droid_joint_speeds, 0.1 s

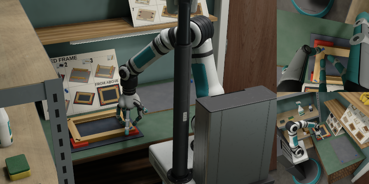R joints -29 7 124 1 48 -19, 421 205 63, 0 2 -100, 69 73 2, 28, tips 0 -22 147, 111 -36 131, 13 18 147, -13 18 147, -110 -36 132. Torso joints 600. Base. Camera -1056 694 976, 84 -31 -44, -35 -94 -2

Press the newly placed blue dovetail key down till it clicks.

[-0.02, 0.03, 0.03, 0.01, -0.24, 0.01, 0.84, 0.000, 0.000, 0.000, 0.000, 0.000, 0.000, 0.000, 0.000, 0.000, 0.011, -0.008, -0.001, 0.000, 0.000, 0.000, 0.000, 0.000, 0.000, 0.00]
